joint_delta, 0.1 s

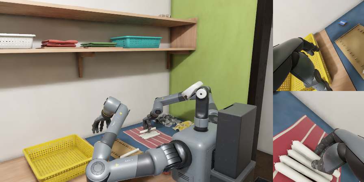R joints 116 74 -119 96 -93 46 -125, 622 -222 50, 0 0 -100, 99 -12 0, 13, tips 17 30 124, 25 60 125, 6 60 125, -14 59 121. L joints 44 76 -10 130 74 -98 53, 513 248 201, 0 0 -100, -100 0 0, 96, tips 17 13 122, 29 -106 123, 6 -107 125, -18 -107 121. Torso joints 464. Base. Camera -389 834 663, 72 -67 -20, -69 -73 -2

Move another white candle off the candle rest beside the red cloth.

R497500499500497497502487t501511497i500494498m500497499r500498499
